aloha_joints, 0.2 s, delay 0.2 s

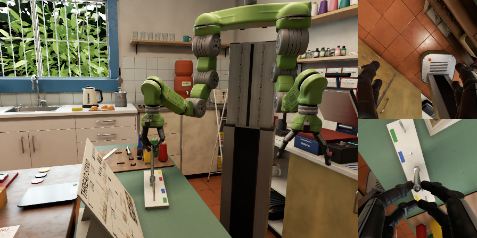R joints 11 -2 26 93 107 162 164, 457 -274 179, 0 -1 -100, 37 -93 1, 10, tips 18 -13 147, 18 13 147, -18 7 144, -18 -7 144. L joints 18 -40 66 89 65 -154 137, 358 288 207, 0 0 -100, 0 -100 0, 126, tips 18 74 147, 18 -74 147, -18 -74 147, -18 74 147. Torso joints 841. Base. Camera 1263 288 484, -86 -47 -18, -48 88 1
[0.314, -0.691, 1.147, 1.551, 1.134, -2.684, 2.391, 1.00, 0.018, 0.074, 0.147, 0.018, -0.074, 0.147, -0.018, -0.074, 0.147, -0.018, 0.074, 0.147, 0.196, -0.028, 0.452, 1.631, 1.863, 2.833, 2.865, 0.08, 0.018, -0.013, 0.147, 0.018, 0.013, 0.147, -0.018, 0.007, 0.144, -0.018, -0.007, 0.144, 0.841, 0.000, 0.000, 0.000]

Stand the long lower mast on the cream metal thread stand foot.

[0.315, -0.693, 1.147, 1.553, 1.135, -2.685, 2.391, 1.00, 0.018, 0.074, 0.147, 0.018, -0.074, 0.147, -0.018, -0.074, 0.147, -0.018, 0.074, 0.147, 0.219, -0.058, 0.542, 1.549, 1.959, 2.740, 2.364, 0.16, 0.018, -0.019, 0.147, 0.018, 0.019, 0.147, -0.018, 0.014, 0.145, -0.018, -0.015, 0.145, 0.841, 0.000, 0.000, 0.000]
